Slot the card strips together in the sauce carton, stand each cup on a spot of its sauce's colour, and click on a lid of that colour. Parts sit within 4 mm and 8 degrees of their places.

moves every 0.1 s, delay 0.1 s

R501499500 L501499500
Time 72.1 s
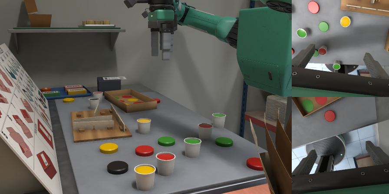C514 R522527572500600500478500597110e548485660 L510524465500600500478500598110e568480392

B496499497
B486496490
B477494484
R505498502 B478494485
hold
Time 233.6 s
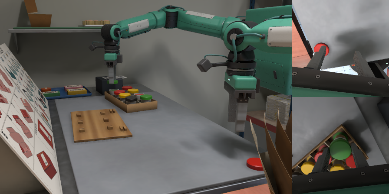C514 R462562572500600500506500600047e530489635 L560563419500600500504500600062e636506365

L523516468
L516519479
L508513491
hold
L500499501
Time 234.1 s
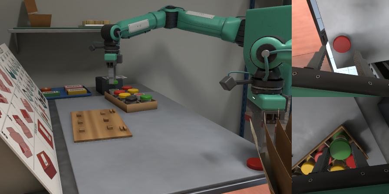C514 R462562572500600500506500600047e530489634 L566570409500600500504500600062e649509365

hold
hold
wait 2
R500498501 L500499502
hold
hold
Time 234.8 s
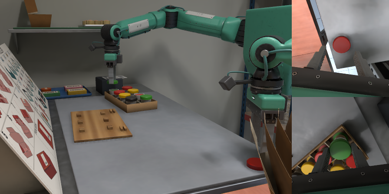C514 R462562572500600500506500600047e530489634 L566570409500600500504500600062e648509365

hold
R505507500 L501510502
R507514499 L501521503
R505517500 L501524503
R502513500 L500520502
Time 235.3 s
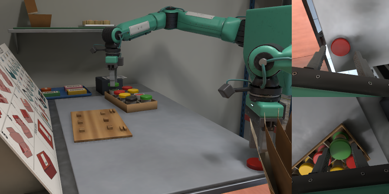C514 R464565572500600500506500600047e530491635 L566576410500600500504500600062e647509365

R502510501 L501515501
R501507501 L501510500500500500475
R501505501
R501505500
R501507500
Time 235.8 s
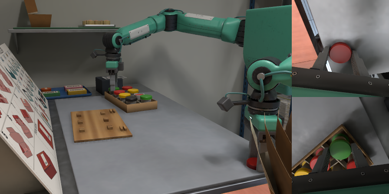C514 R464570572500600500506500600047e529493635 L566581410500600500504500600048e646510365

R501511501
R501512501
hold
L499500501
hold
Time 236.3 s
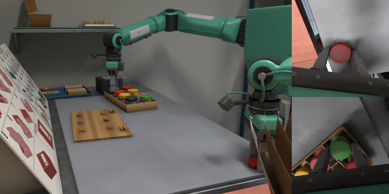C514 R464570571499600500506500600047e529494635 L566582410500600500504500600048e646510365

hold
hold
hold
L499499501
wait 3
R502505501
R502500502500500499510
R502499501500500499505
hold
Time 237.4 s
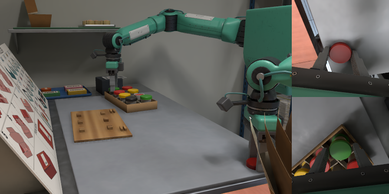C514 R464570572500600500506500600052e529494635 L566582410500600500504500600048e646510365

hold
R501497501
R500492501
R500487501
R501488500
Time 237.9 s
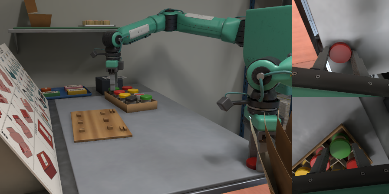C514 R464568572500600500506500600052e529493635 L566581410500600500504500600048e646510365

R501494500
R501498500
R500499500500500500472
hold
hold
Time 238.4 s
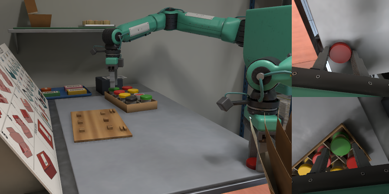C514 R464566571500600500506500600031e530492635 L566582410500600500504500600048e646510365

hold
R501501501
R501503501
R501506501
R501508501
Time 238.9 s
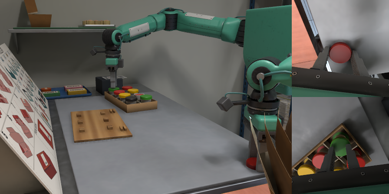C514 R464567571500600500506500600024e529492635 L566582410500600500504500600048e646510365

R501509501e498503497
R501512501e498504497
R501516501e497505496
R501516501
hold
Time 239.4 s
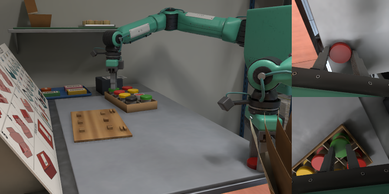C514 R464568571499600500506500600024e529492634 L566581410500600500504500600048e646510365

hold
hold
R501500502 L499492501
R503486502 L499482502
R513474505 L499468504
R528467508 L500458507
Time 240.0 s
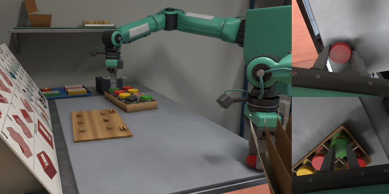C514 R464566571500600500506500600024e531490636 L565577410500600500504500600048e646509365

R542476513 L494455518
R550488516e525492534 L485460530e464485499
R554497518e527496535 L477474542e448481501
R555499517e528500534 L474487548e439481505
R556500517e529504533 L473497552e435485508
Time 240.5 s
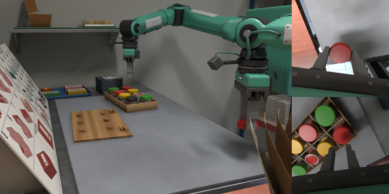C514 R485557577499600500506500600024e541486650 L560559421500600500504500600048e634504365

R556500517e530506531 L473499552e434487513
R556501517e530508530 L473499552e435488519
R553503516e529510527 L473499552e437489523
R542506513e523510521 L473499551e440490527
R532508509 L473500551e442493530
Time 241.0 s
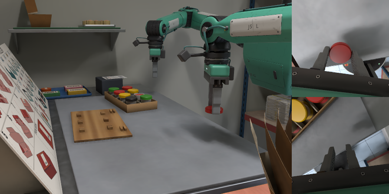C514 R515558586499600500506500600024e560491668 L545559451500600500504500600048e594496376

R517506505 L472500551e445494533
R507502502 L473500551e448494537
L473499551
L474499551
L473499551
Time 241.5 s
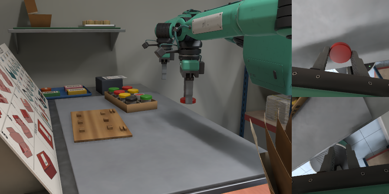C514 R521560588500600500506500600024e563492670 L530559478501600500504500600048e567493397

L473499550e463499544
L474499550e466498547
L474499550e469501548
L474500550e472503549
L473499550e475503551
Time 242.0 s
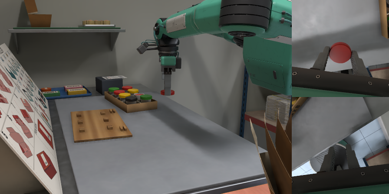C514 R521560588500600500506500600024e563492670 L516559505501600499504500600048e550493422

L473499550e478502553
L473499550
L473499549
L473499549
L474501548
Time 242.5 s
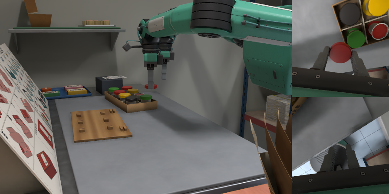C514 R521560588500600500506500600024e562492670 L502559532501600499504500600048e541495451

L476504545e494509557
L480508536e498509547
L485510526e500509536
L492507512
hold
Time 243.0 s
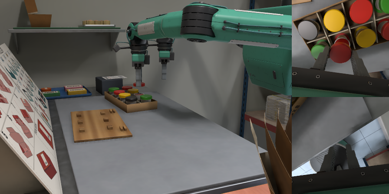C514 R521560588500600500506500600024e562492670 L492563552501600500504500600048e540499472

hold
hold
hold
hold
L502499498
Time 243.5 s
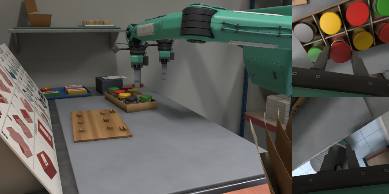C514 R521560588500600500506500600024e562492670 L492563552500600500504500600048e540499472

hold
hold
hold
L504506498
L506514498
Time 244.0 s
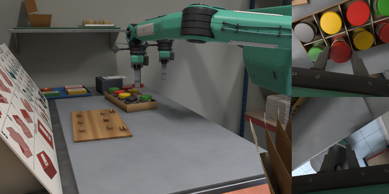C514 R521560588500600500506500600024e562492670 L492563551500600500504500600048e540499471

L505516498
L502513499
L501509499
L501507499
L502505499
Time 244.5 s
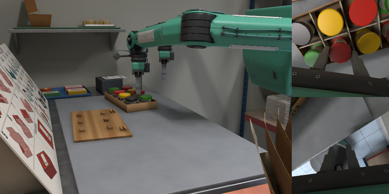C514 R521560588500600500506500600024e562492670 L493570551500600500504500600048e539503470

L501506499
L501508499
L501509499
L501510499
hold
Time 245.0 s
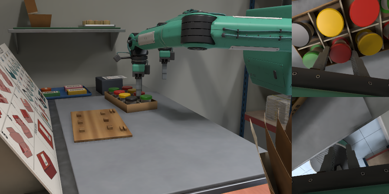C514 R521560588500600500506500600024e562492670 L493572551500600500504500600048e539505471

hold
L501505500
L502500500500500500510
L502499500500500500505
hold
R502498499
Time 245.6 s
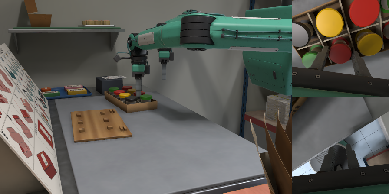C514 R521561588500600500506500600024e562492670 L493572551500600500504500600053e539505471

L501496499
L501491499
L501486499e501491501
L502487499
hold
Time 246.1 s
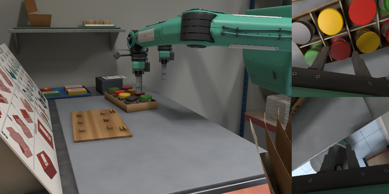C514 R521560588500600500506500600024e562492670 L493568551500600500504500600053e539503470

L501498500
L500499500500500500472
hold
L502499499
hold
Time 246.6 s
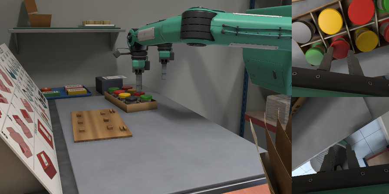C514 R521560588500600500506500600024e562492670 L493567551500600500504500600025e539501471

hold
L501502499
L501506499
L501508499
L501509499
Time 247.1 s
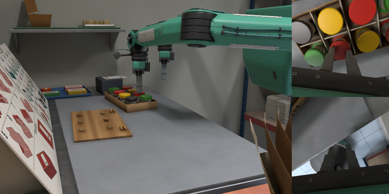C514 R521560588500600500506500600024e562492670 L493569551500600500504500600025e539503470

L501512499
L501516499
L501517499
hold
hold
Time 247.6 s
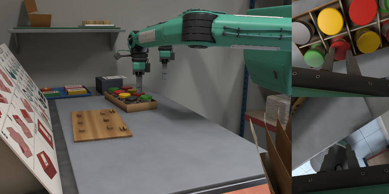C514 R521560588500600500506500600024e562492670 L493570551499600500504500600025e539503471

R499485500500500500540 L501501499
R500469500500500500540 L501486499500500499540
R504455502500500500540 L501470500501500500540e501483500
R511452505500500500533 L503457499501500501540
R518466510 L504451499500500501535
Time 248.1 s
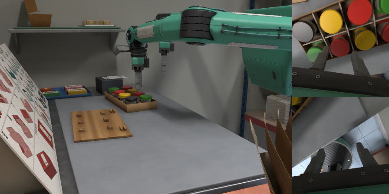C514 R521548589500600500506500600081e564490671 L493562551500600500504500600061e539501470

R520486513 L502451498
R513498510 L497451493e504476501
L494455485e504477496
L489468473e503486487
L487483465e501495481
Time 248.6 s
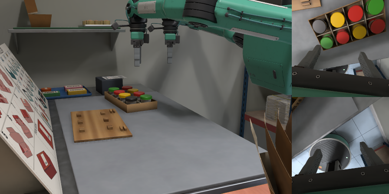C514 R527542593500600500506500600085e571491675 L491537546500600500504500600085e542486467

L487495466e500500482
R502499499 L490500474
L495502486
hold
hold
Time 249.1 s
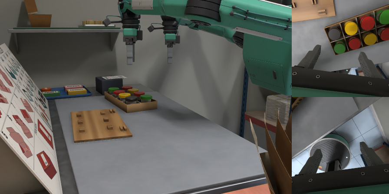C514 R528542593500600500506500600085e571492675 L486537535500600500504500600085e542486460

hold
hold
hold
R501499498
hold
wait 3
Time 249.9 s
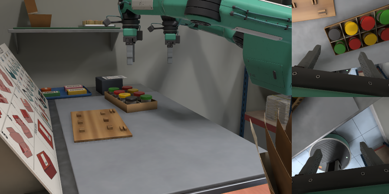C514 R528542593500600500506500600085e571492675 L486537535500600500504500600085e542486460

hold
hold
hold
hold
hold
